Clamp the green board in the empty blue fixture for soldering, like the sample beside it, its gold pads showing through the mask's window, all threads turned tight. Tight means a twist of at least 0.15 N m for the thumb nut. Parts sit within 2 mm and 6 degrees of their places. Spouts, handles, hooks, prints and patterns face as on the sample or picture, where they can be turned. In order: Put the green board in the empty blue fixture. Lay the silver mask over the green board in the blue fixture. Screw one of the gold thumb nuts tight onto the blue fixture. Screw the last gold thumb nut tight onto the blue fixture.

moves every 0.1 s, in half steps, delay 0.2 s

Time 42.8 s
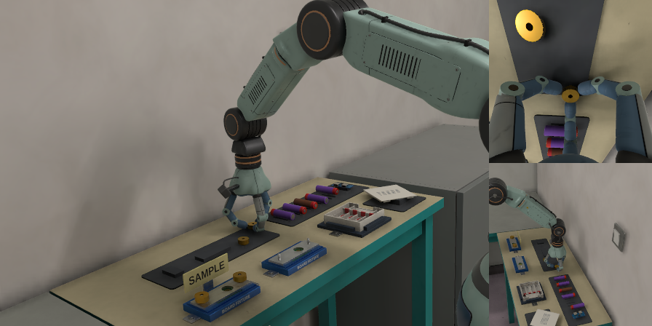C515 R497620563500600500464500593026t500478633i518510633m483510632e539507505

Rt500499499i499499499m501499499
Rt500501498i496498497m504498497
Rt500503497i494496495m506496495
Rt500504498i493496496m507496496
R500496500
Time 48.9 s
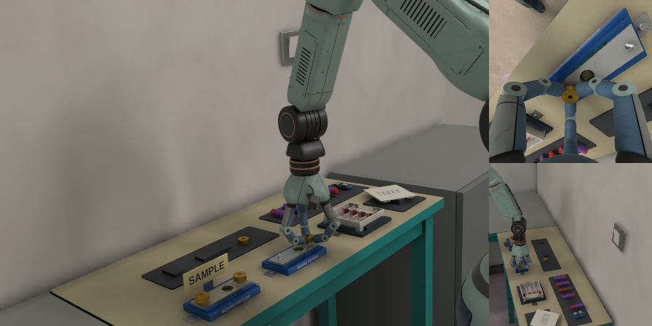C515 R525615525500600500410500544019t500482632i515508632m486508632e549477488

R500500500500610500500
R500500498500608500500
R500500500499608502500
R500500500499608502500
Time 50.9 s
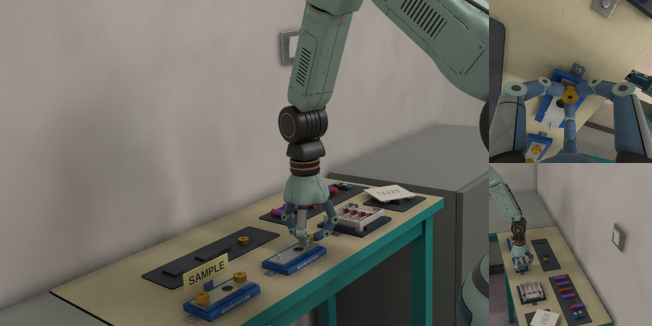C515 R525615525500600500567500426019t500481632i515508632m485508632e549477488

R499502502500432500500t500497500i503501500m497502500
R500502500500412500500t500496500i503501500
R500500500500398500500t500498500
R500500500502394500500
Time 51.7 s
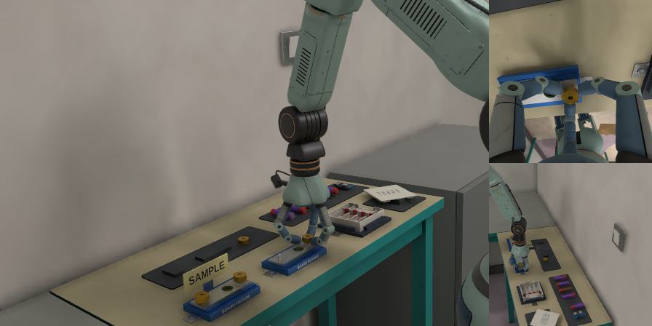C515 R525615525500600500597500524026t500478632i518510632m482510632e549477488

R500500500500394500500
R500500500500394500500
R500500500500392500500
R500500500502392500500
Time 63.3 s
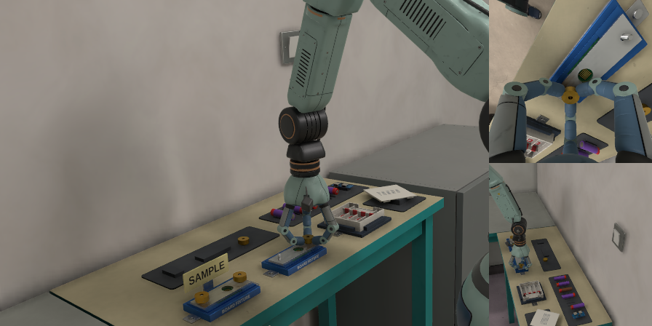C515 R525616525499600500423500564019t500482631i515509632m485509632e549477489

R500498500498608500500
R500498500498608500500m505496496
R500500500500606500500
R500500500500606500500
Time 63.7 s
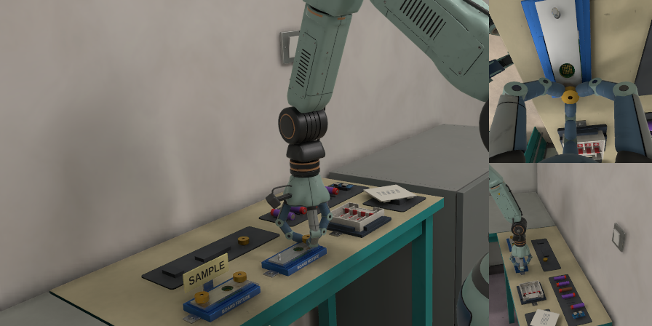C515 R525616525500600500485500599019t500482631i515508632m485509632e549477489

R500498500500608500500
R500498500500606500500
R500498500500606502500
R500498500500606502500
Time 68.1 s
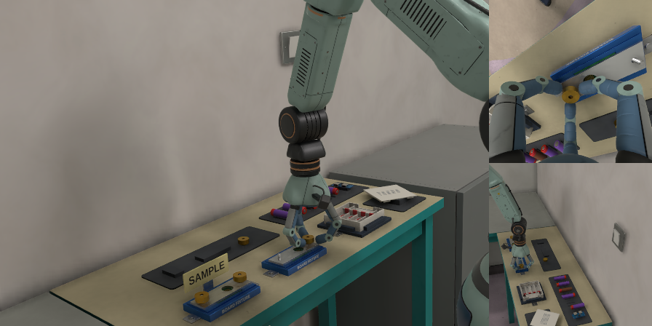C515 R525616525500600500401500513028t500478633i520511633m481511632e549477489

R500500500500394500500
R500500500500394500500
R500500500502394500500
R500500500502392500500
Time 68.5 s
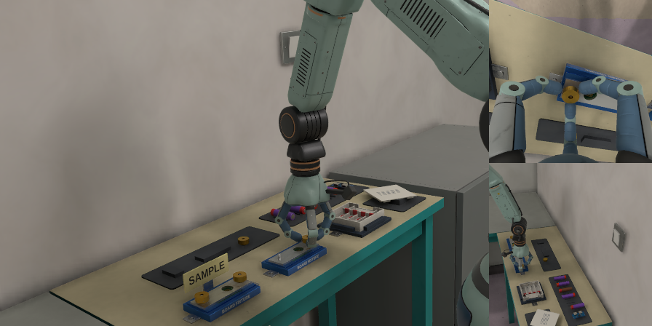C515 R525616525499600500422499437028t500478633i520511633m481511632e549477489

R500500500502392500500
R500500500502396500500
R500500500500412500500
R500500500500432498500
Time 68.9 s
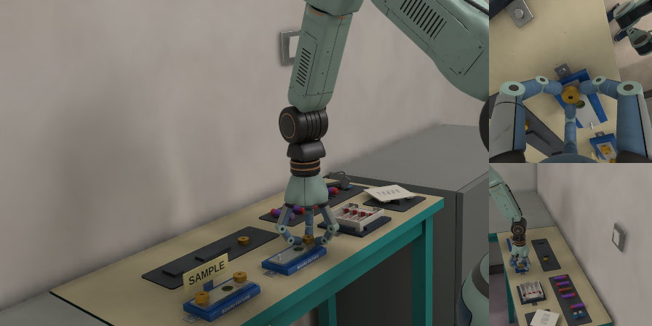C515 R525616525499600500493500400028t500478633i520511633m481511632e549477489

R500500500500460500500
hold
hold
hold
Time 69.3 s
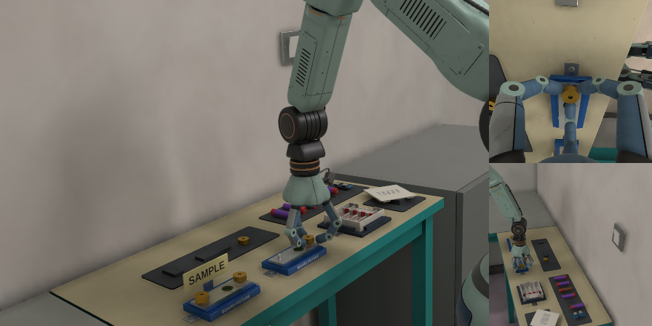C515 R525616525500600500535500406028t500478633i520511633m481511632e549477489

hold
hold
R500502500
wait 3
R500500500500506500500t500505500i495498500m504498501
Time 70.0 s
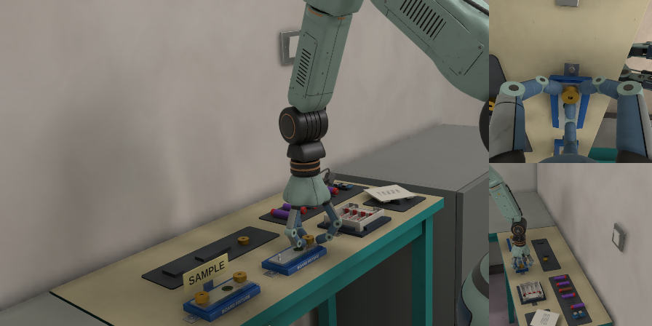C515 R525616525499600500534500406028t500478633i520511633m481511632e549477489

R500500500500516500500
R500500500500540500500t500505500i495498500m504498500
R500500500500566500500t500500499i498499499m502499499
R500500500500588500500t500502497i495498496m504497496
R500500500500600500500t500504497i493496495m507496495
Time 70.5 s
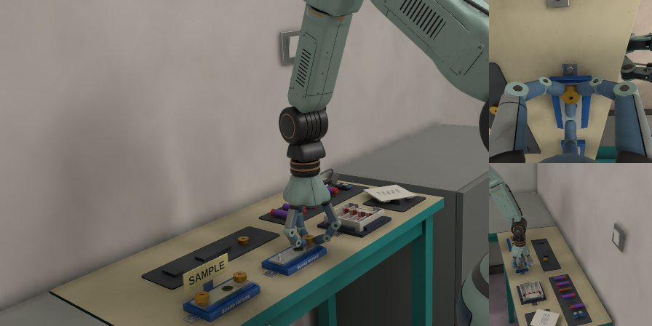C515 R525616525499600500519500402021t500482633i516509633m484509633e549477489

R500500500498606500500
R500500500498608500500m506496496
R500498500500606500500
R500498500500608500500
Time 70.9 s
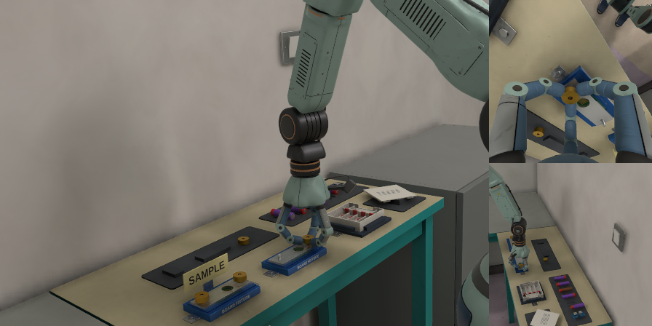C515 R525616525500600500448500414019t500483632i516508632m485509632e549477489

R500500500498608500500i493498496
R500500500498608500500
R500498500498608500500
R500498500500608500500
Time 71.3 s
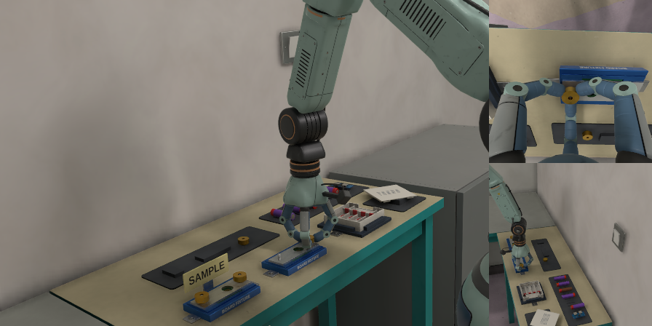C515 R525616525500600500402500478019t500483632i516508632m485509632e549477489

R500500502500608500500
R500500500499608502500
R500498500499608502500
R500498500500606500500
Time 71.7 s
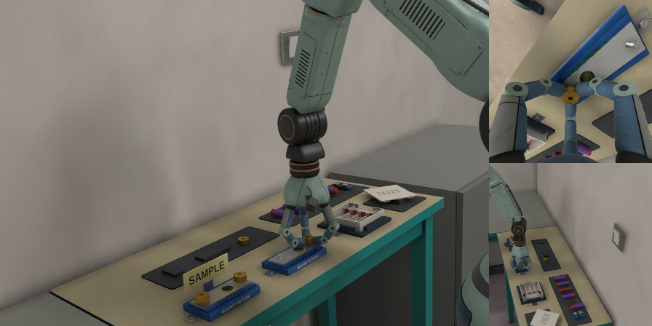C515 R525616525500600500418500557019t500483632i515509632m485509632e548477489

R500500500500608500500
R502498500498608500500
R502498500498608500500
R500500500500608500500m505495496
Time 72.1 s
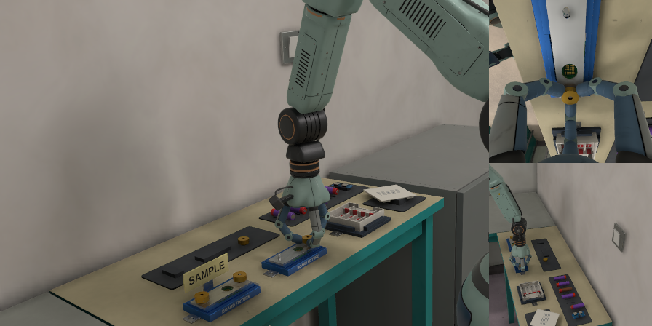C515 R525616525500600500485500599019t500483632i515509632m485509632e548477489

R500500500500608500500
R502498500500606500500
R502498500500608500500
R500500500500608502500
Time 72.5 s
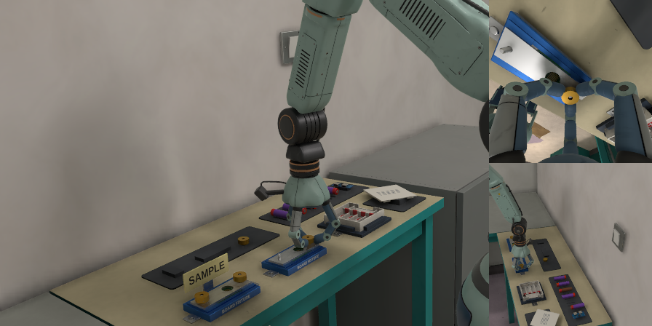C515 R525616525500600500562500579019t500483632i515509632m485509632e548478489

R500500500500608502500
R500498500498608500500
R500498498498606500500
R500498498500604500500
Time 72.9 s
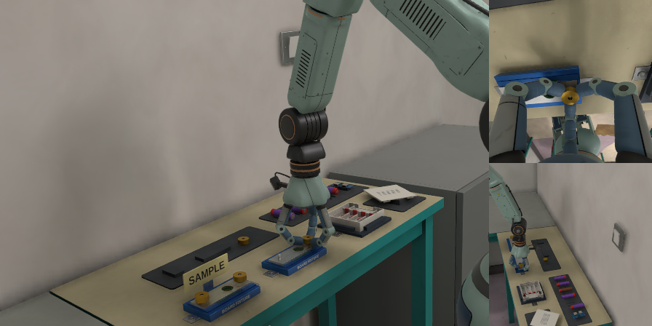C515 R525616525500600500600500508019t500483632i515509632m485508632e549477489

R500498500500590500500
R500498500500568500500
R500498500500538500500
R500498500500512500500t500502498i495498496m504497497
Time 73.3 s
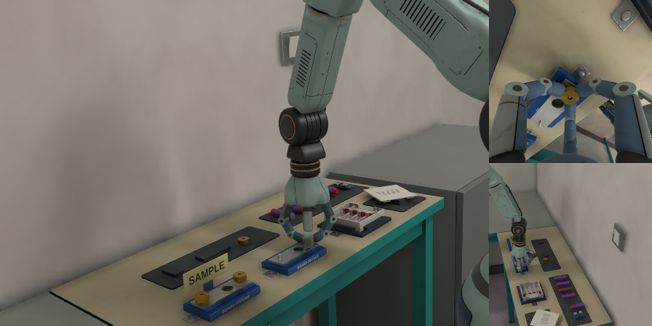C515 R525616525500600500582500443019t500483632i515509632m485508632e549477489

R500498500500502500500t500502499i496499497m503497498
hold
Rt500501499i497499498m502498498
R500500500500496500500t500501499i499499499m501499499
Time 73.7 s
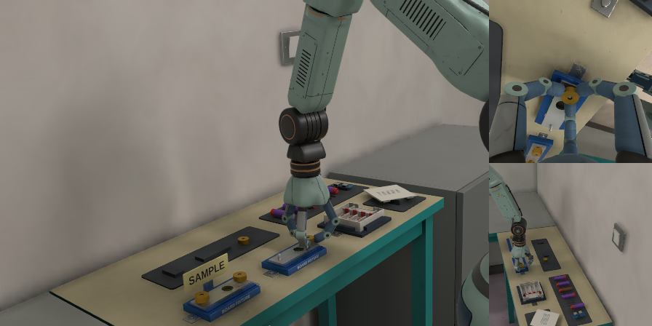C515 R525616525500600500566500425019t500482632i515509632m484508632e549477489

R500500500500486500500t500499500i501500500m499500500
R500498500500460500500t500497500i503501500m498502500
R500498500500434500500t500496500i503502500m497502500
R500500498500412500500
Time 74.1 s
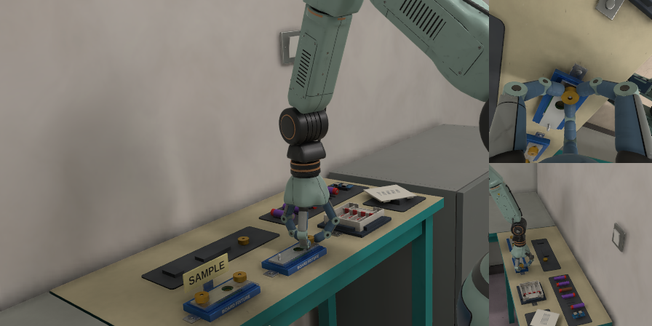C515 R525616525500600500569500428021t500482632i516509632m483509632e549477489

R500500500502398500500
R500500500502394500500
R500500500500394498500
R500500500500392498500
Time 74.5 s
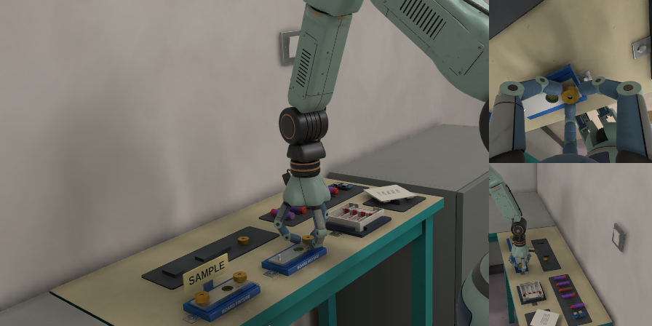C515 R525616525500600500600501492028t500478632i519511632m481511632e549477489

R500500500502394500500
R500500500502394501500m500501500
R500500500500392500500
R500500500500392500500
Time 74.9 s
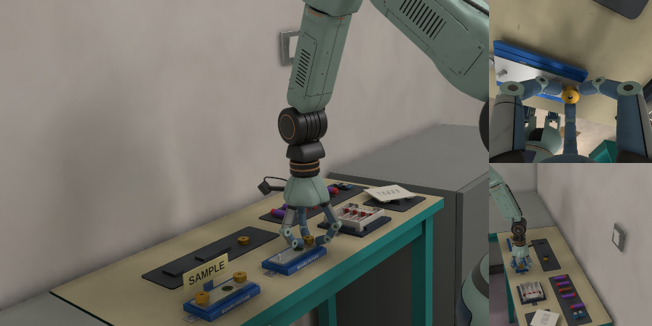C515 R525616525500600501574500568028t500478632i519511632m481511632e548477489

R500500500500394500500
R500500500500392500500
R500500500502392500500
R500500500502394500500
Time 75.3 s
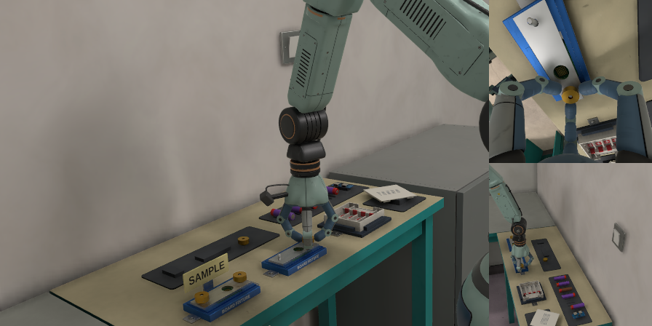C515 R525616525500600500500500600028t500478632i519511632m481512632e549477489

R500500500500394498500
R500500500500392498500
R500500500502394500500
R500500500502392500500
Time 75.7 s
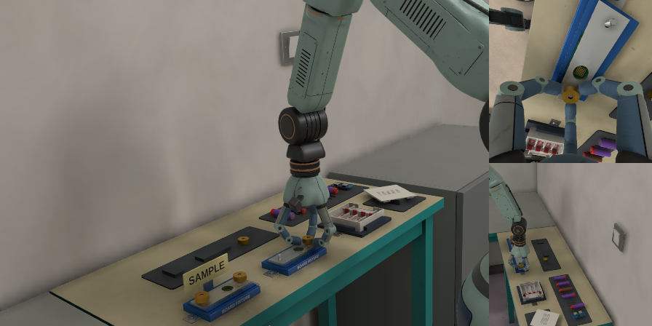C515 R525616525500600500428500569028t500478632i519511632m481512632e549477489

R500500500500392500500
R500500500500394500500
R500500500502394500500
R500500500502392500500
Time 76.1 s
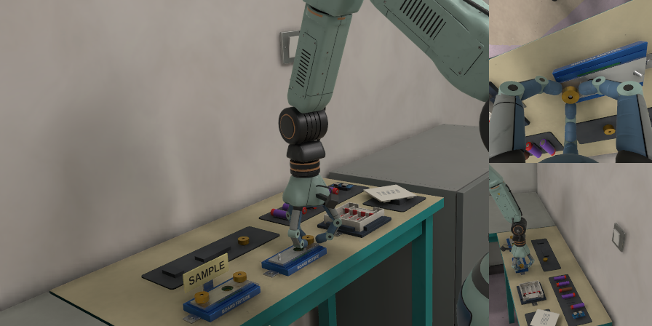C515 R525616525500600500400500495028t500478632i519511632m481512632e549477489

R500500500500392498500
R500500500500394498500
R500500500500394500500
R500500500502392500500
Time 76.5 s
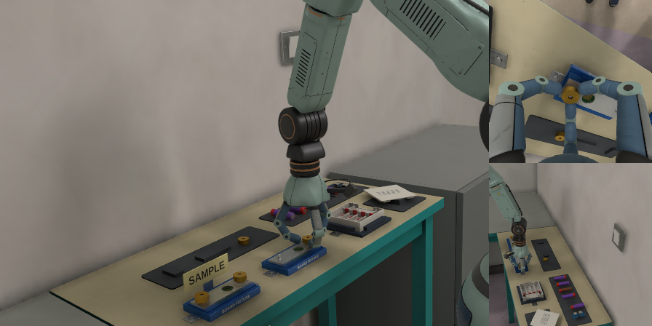C515 R525616525500600500436500423028t500478632i519511632m481512632e549477489

R500500500502396500500
R500500500500410500500
R500500500500432500500
R500500500500462500500
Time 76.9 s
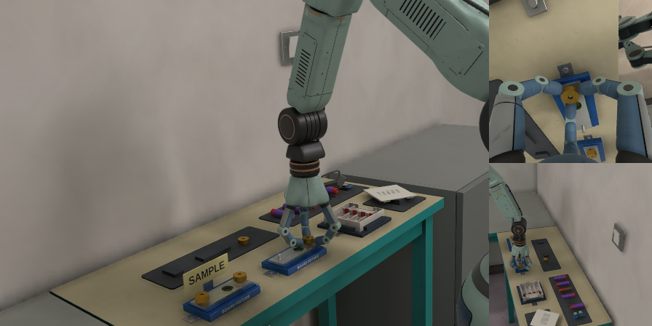C515 R525616525500600500510500400028t500478632i519511632m481512632e548477489

hold
R500500500500498500500
hold
hold
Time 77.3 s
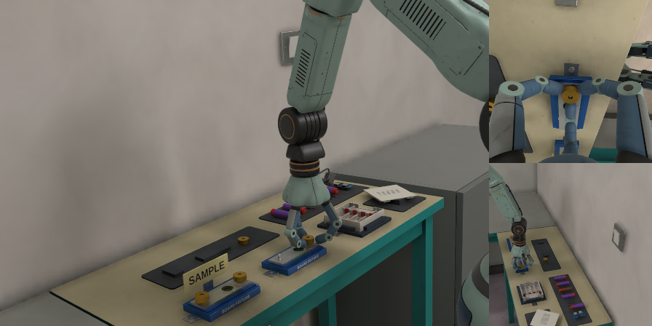C515 R525616525500600500534500406028t500478632i519511632m481512632e548477489

R500500500500504500500t500505500i496498500m504497500
R500500500500510500500
R500500500500528500500i496498500m504497500
R500500500500548500500t500499500i500499500m501500500
R500500500500572500500t500504497i493496495m507496495
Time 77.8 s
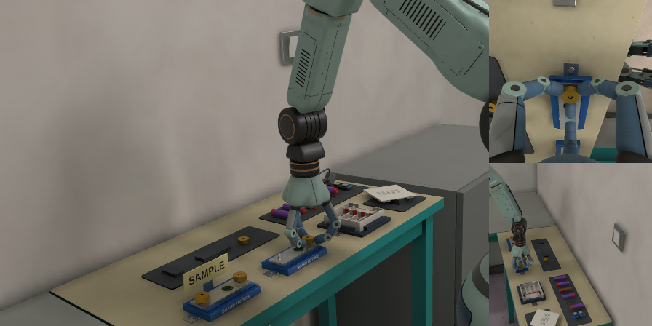C515 R525616525500600500531500405022t500481632i517510632m483510633e548477489

R500502500500592500500t500511493i485492489m514491489
R500500500500600502500t500515490i480490484m518488484
R500498500500604502500t500513492i482491486m517489486
R500498500498606500500i482492487
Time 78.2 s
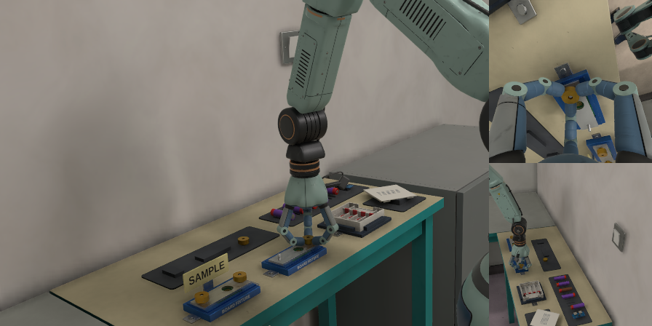C515 R525616525500600500479500402018t500483631i515507631m486509631e548478489

R500498500498604500500
R500498500498602500500
R500498500500604500500t500511492i483493487
R500498502500602500500
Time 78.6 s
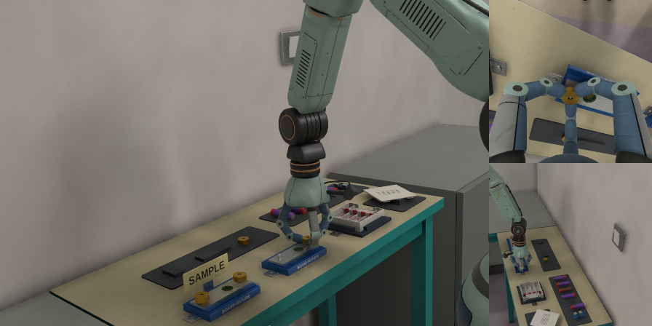C515 R525616525500600500416500446017t500484631i514506631m486509631e548477489

R500498502498604500500t500511493i483494488m515489487
R500498500498604500500
R500498502500602500500
R500498502500604500500
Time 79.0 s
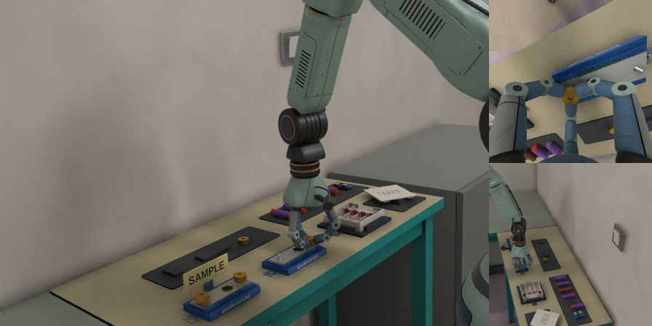C515 R525616525500600500403500522017t500484631i515507631m486509631e548478489

R500498502500604502500
R500498502499602502500t500510493m515489488
R500498502498604500500i484494489
R502498501500604500500i484495489
